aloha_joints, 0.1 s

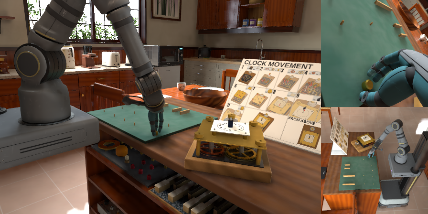R joints 52 27 13 131 73 30 -138, 375 -124 25, 0 0 -100, 87 50 0, 28, tips 12 20 104, 20 60 105, 5 60 105. Torso joints 595. Base. Camera -142 -713 323, 65 71 -26, 74 -67 1
[0.902, 0.463, 0.225, 2.290, 1.281, 0.523, -2.407, 0.34, 0.012, 0.020, 0.104, 0.020, 0.060, 0.105, 0.005, 0.060, 0.105, 0.595, 0.000, 0.000, 0.000]

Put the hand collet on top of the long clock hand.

[0.902, 0.463, 0.226, 2.290, 1.282, 0.523, -2.408, 0.28, 0.012, 0.024, 0.104, 0.020, 0.055, 0.105, 0.005, 0.055, 0.105, 0.595, 0.000, 0.000, 0.000]
